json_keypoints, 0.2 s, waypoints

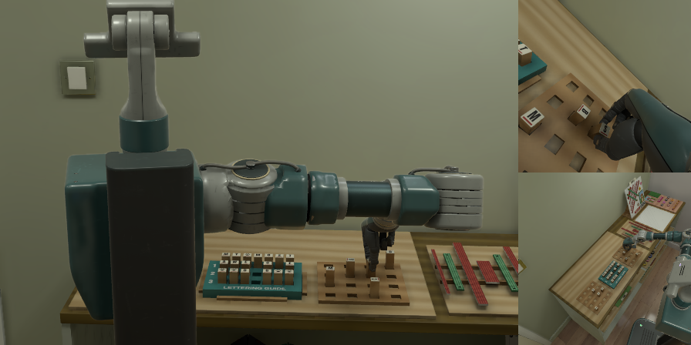R 446 -507 51, 1 0 -100, 100 -9 1, 6, tips 15 31 124, 16 60 125, 6 43 73, -10 40 65, -21 39 59. Base. Camera -1240 45 830, 94 -17 -31, -17 -98 0
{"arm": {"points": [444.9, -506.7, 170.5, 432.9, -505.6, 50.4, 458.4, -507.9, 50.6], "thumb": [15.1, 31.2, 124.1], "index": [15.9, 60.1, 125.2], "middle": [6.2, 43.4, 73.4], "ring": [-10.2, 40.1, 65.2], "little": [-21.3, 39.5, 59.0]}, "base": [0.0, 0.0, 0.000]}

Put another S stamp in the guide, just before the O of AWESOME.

{"arm": {"points": [444.9, -507.1, 175.6, 435.7, -506.3, 55.5, 455.6, -508.0, 55.6], "thumb": [16.0, 44.3, 120.5], "index": [17.5, 46.2, 120.9], "middle": [6.2, 43.3, 70.9], "ring": [-10.2, 40.1, 62.8], "little": [-20.3, 39.5, 56.0]}, "base": [0.0, 0.1, 0.000]}
